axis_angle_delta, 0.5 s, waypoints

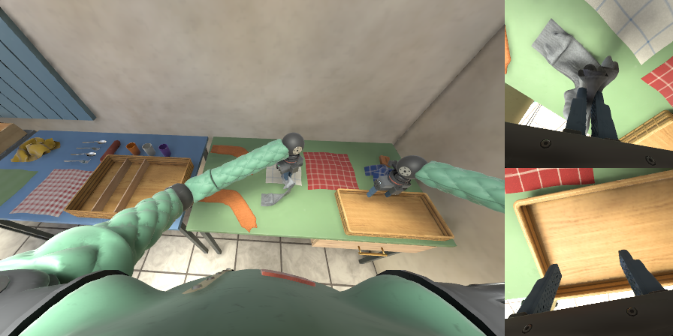R 521 -598 962, 0 0 -100, 0 -100 0, 75. L 601 -176 994, -7 -5 -100, 43 -90 2, 8. Base. Head 0 52. Camera 137 -9 1667, 61 0 -79, 0 -100 -1

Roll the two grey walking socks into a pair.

right position: 0.0 0.0 0.0; rotation: -0.75 -0.66 -0.06 0.1
left position: 1.0 1.7 1.6; rotation: -0.24 0.37 0.90 16.7; gripper: 0.6
base: 0.0 0.0 0.0
